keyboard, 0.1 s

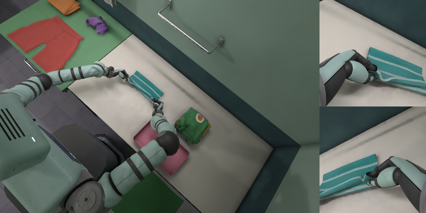R 52 1007 367, -61 43 67, 78 44 43, 0, tips 10 38 104, 18 40 105, 2 43 106. L -97 1009 497, 75 42 -51, -32 -44 -84, 0, tips 5 -38 103, 17 -35 102, 2 -45 108. Base. Camera 1037, 9 95 31, 100 -10 0

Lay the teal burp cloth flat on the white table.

R> z13 thumb 1 -4 0 index 1 1 -1 middle 0 1 0 L> z12 thumb 0 4 1 index 0 -6 1 middle 0 -1 0
